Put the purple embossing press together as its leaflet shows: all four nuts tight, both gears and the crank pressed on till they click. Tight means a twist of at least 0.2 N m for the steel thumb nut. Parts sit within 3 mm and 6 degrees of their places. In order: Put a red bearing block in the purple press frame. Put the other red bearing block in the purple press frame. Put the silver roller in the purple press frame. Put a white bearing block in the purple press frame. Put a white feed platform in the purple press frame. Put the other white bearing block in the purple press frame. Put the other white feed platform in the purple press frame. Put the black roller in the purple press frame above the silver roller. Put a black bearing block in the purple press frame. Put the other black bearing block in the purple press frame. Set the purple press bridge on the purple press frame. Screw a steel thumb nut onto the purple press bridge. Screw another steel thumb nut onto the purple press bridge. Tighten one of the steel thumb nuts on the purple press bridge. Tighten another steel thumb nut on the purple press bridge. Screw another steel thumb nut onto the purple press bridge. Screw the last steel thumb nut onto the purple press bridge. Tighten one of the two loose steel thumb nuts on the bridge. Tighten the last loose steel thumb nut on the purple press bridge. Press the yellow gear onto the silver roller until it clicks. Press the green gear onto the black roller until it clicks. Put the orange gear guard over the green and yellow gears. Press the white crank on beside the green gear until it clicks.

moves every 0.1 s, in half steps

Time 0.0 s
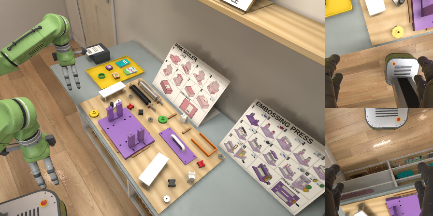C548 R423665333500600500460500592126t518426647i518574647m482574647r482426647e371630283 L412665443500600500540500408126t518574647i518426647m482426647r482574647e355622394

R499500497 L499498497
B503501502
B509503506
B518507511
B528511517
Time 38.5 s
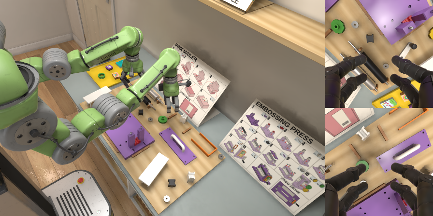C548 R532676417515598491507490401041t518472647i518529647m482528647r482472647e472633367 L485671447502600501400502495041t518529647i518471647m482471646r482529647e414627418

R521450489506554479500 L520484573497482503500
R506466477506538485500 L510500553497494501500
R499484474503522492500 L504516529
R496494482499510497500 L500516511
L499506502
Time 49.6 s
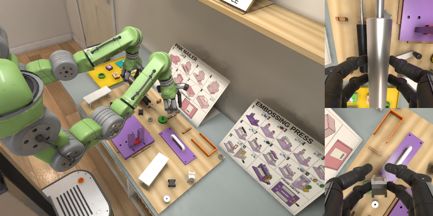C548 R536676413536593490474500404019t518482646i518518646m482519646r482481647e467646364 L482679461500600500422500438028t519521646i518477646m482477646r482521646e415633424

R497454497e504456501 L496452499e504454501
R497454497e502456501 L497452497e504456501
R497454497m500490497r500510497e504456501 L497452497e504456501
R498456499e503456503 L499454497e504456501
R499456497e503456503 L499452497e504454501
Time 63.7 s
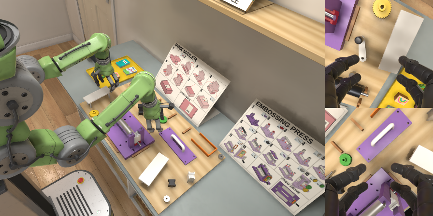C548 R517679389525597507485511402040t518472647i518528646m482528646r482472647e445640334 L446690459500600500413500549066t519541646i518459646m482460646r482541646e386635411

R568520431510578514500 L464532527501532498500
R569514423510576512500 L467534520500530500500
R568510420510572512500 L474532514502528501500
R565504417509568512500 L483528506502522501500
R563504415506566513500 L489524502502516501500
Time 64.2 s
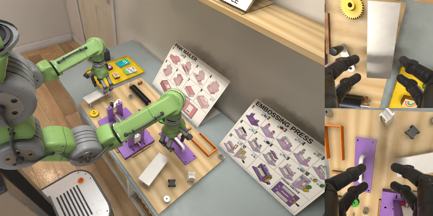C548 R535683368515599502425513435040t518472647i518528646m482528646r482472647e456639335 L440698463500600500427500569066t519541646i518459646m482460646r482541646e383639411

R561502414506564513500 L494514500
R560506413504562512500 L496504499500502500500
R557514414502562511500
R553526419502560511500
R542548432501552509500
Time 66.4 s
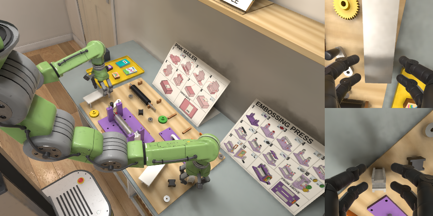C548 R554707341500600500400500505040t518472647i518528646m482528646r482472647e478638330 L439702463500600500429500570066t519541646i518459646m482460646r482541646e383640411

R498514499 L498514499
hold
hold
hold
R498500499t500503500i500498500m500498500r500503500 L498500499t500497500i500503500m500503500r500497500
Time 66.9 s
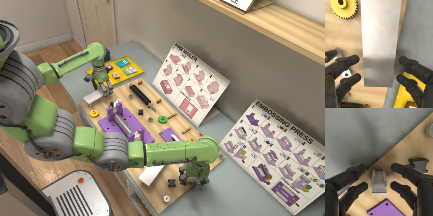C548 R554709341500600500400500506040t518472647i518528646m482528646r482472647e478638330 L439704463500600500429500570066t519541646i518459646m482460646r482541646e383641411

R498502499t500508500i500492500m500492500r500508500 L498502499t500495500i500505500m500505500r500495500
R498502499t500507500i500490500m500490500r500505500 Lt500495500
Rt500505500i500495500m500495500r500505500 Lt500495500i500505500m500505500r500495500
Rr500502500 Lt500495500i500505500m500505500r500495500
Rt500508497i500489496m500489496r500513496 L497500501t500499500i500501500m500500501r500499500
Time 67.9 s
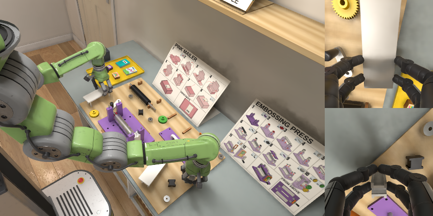C548 R554703342500600500400500507000t518492642i518504641m482518646r482482646e477638330 L440702463500600500429500570048t519532646i518468646m482468646r482532646e383640411

R463414536500510500500m500500501 L498462499t500480494i500528491m500528491r500472491
R448422549500512500500r500501501 L496462499t500482495i500525493m500526493r500474493
R437432560499514502500 L497464501t500483496i500523494m500524494r500476494
R433444567499514502500r500503500 L497470501t500484496m500523494r500477494
R430454570501514503500m500497499 L498478499i500522494
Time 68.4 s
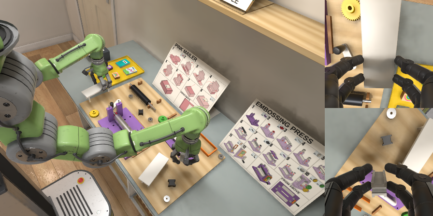C548 R540684355501600500402501518020t518482646i518518646m482520647r482480648e467637333 L440693463500600500429500570049t519533646i518467646m482467646r482533646e383637411

R425462570501514503500 L498486499t500485496m500523494r500478494
R423464572501516503500m500496499r500504499 Lm500522494
R423470572501516503500r500504498
R420472573502516501500m500496498
R418476572500518500500r500504498e462482510 Le502502501
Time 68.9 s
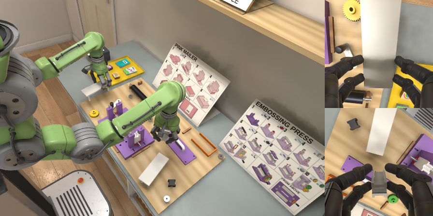C548 R522676372501600500405501531020t518482646i518518646m482520647r482481647e456637336 L439691463500600500429500570049t519533646i518467646m482467646r482533646e383637411

R416478571501518503500m500495498e465472508 Le502504501
R417480570501518503500r500505498
R418482568501518503500
R415482569501520503500m500495499
R416484567501520503500m500494499r500505499
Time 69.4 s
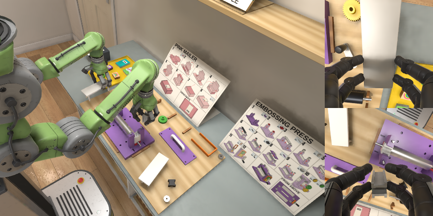C548 R501671391501600500411501546020t518482646i518518646m482519647r482481646e448634339 L439691463500600500429500570049t519533646i518467646m482467646r482533646e383637411

R415484564502520501500
R415486564502522501500r500506499
R413488564501522503500m500494498
R411492561501522503500
R410496559501524503500
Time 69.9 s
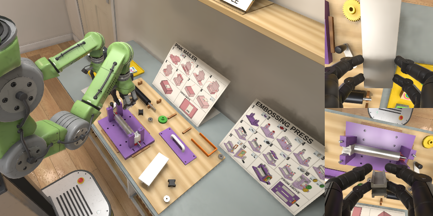C548 R475667410501600500424501565020t518482646i518518646m482519647r482481647e444633345 L439691463500600500429500570049t519533646i518467646m482467646r482533646e383637411

R414506556501526503500m500494498r500507498
R428520546501524503500m500493498
R445534533501520503500
R470544517r500508498
R490546505502504501500
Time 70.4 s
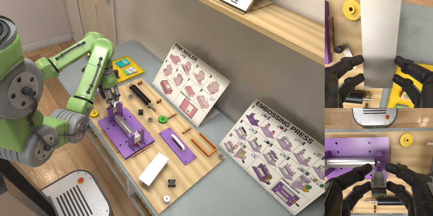C548 R459674421500600499437501578020t518482646i518518646m482519647r482481647e441638351 L439691464500600500429500570049t519533646i518467646m482467646r482533646e383637411

R499530497r500508497
hold
Rm500492497r500508497
hold
Rr500508497
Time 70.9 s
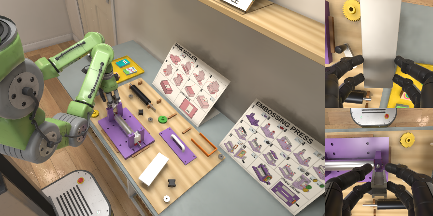C548 R458678421500600500437500578020t518482646i518518646m482519647r482481647e440641350 L439691463500600500429500570049t519533646i518467646m482467646r482533646e383637411

hold
R501500498
R501500496r500509497 L501498496
hold
Rm500491497
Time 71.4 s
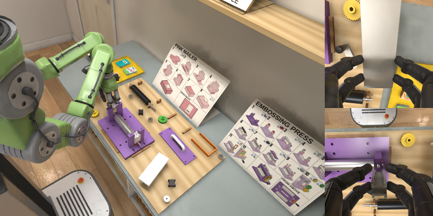C548 R459679421500600500437500578020t518482646i518518646m482519647r482481647e440641350 L440691463500600500429500570049t519533646i518467646m482467646r482533646e383637411

hold
hold
R499502497
R500508496502500501500
R501512496r500510497 L499498497
R501514498m500490497
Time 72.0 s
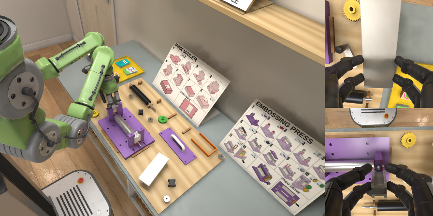C548 R459681420499600500437499578020t518482646i518518646m482519647r482481647e440642349 L440691463500600500429500570049t519533646i518467646m482467646r482533646e383637411

Re500498500
R499502497
hold
hold
hold
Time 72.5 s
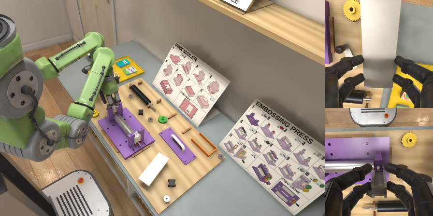C548 R459682420500600500437499578020t518482646i518518646m482519647r482481647e440642349 L439691463500600500429500570049t519533646i518467646m482467646r482533646e383637411

R499516497
R499534497m500489496r500511497
R499542497
R499538497503500499500
R499540497m500489497r500511497
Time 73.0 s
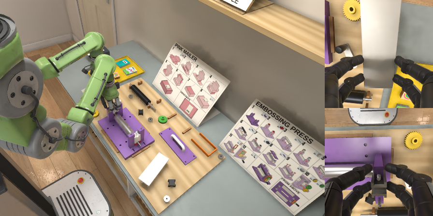C548 R459691420500600501437499578020t518482646i518518646m482519646r482481647e440645347 L440691463500600500429500570049t519533646i518467646m482467646r482533646e383637411

R499538497
R499528497
R499516497
R499506497 Lm500523493
Rm500488496
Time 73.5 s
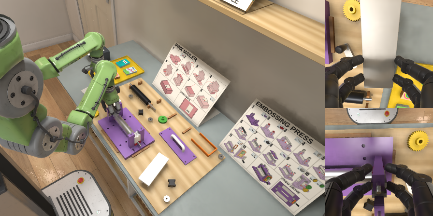C548 R459696420500600501437499578020t518482646i518518646m482519647r482481647e440646346 L440691463500600500429500570049t519533646i518467646m482468646r482533646e383637411

Rr500512496
hold
Rt500497500i500503500m500492496r500509496
R501502498t500491500i500509500m500498497r500502497
R501504498t500487500i500513500m500505497r500495497
Rm500507498r500492498
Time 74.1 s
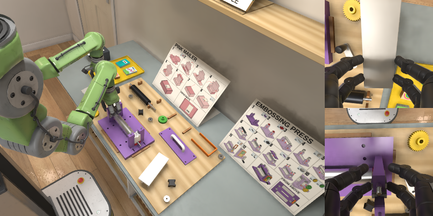C548 R459697420500600501437499578036t518473646i518526646m482520645r482480645e440647346 L440691463500600500429500570049t519533646i518467646m482468646r482533646e383637411

R499500497m500509500r500491499
Rm500509502r500491502
hold
R499494497t500497500i500503500m500506501r500494501 L499494497500502500500
R499470497t500492500i500508500m500510501r500491501 L506470496500512500500
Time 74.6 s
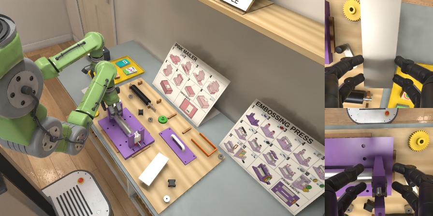C548 R459697420500600501437499578048t518468646i518532646m482531646r482468646e440647346 L440691463500600500429500571049t519533646i518467646m482468646r482533646e383637411

R500444496t500491500i500509500m500510500r500491500 L514448490501522498500
R506426483499498502500m500507500 L534446476501536498500
R519422466497494503500m500503500 L554458464502548501500
R543438448495490509500r500498500 L569470453502552501500
R565458439491484514500 L574478444501554498500
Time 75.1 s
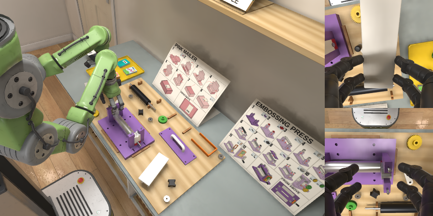C548 R463680414497600500434498575065t518459646i518541646m482541646r482460646e441642345 L450680457501600501458499591049t519533646i518467646m482468646r482533646e389633412

R588478447490482516500 L574480438501554498500
R601490463493480512500 L574478433501554498500
R605496468495482507500 L571474428500554500500e544494495
R602496465499484502500 L568470425500554500500
R596496452501486498500 L568466420500554500500
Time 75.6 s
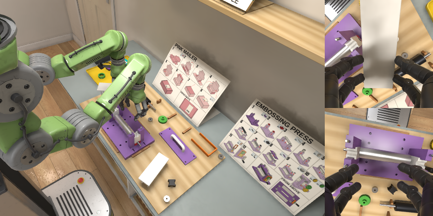C548 R489677404488599494423494564066t518459646i518541646m482541646r482459646e451633347 L470674439501600501507499600049t519533646i518467646m482468646r482533646e400631411

R587498438502488494500 L563464415500554500500
R577500424503490491500 L560462413500554500500
R566504413506492489500 L555464414498554499500
R555512407504496489500 L547472417497554501500
R546520404503498491500 L542482420497554501500
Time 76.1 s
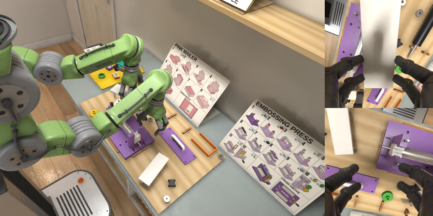C548 R509678383494600498418497557066t518459646i518541646m482541646r482459646e454635339 L487665416501600500555499584049t519533646i518467646m482468646r482533646e413624406

R539532406503500492500 L533508433499550502500
R534542408503500492500 L522536451498542499500
R526558418500500494500 L510556474498526499500
R516568433500500494500 L500566494499512497500
R507568458 L495568502
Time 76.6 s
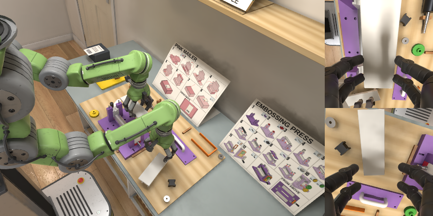C548 R519691361499600500417499556066t518459646i518541646m482541646r482459646e449642330 L493675405499600500579501562049t519533646i518467646m482468646r482533646e417628402

R501558479 L494568504
R500532494 L497566503e494530500
R498510499 L497566503
L495562502
R496498500 L497550501
